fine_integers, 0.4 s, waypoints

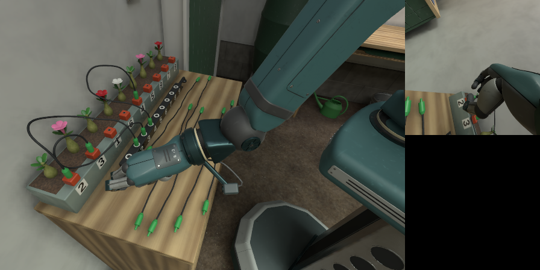R 338 547 984, 46 39 -80, 10 87 48, 6, tips 18 32 107, 18 62 108, 6 44 74. Base. Camera 112 580 1335, 50 -47 -72, -64 -77 6
33769,54651,98439,2896,26109,6334,637,1771,3159,10676,1819,6232,10781,624,4361,7417,0,0,0

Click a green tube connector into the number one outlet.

32572,53410,96033,8525,29308,6706,608,1765,3179,10675,1833,6238,10754,621,4375,7453,-10,1,-2
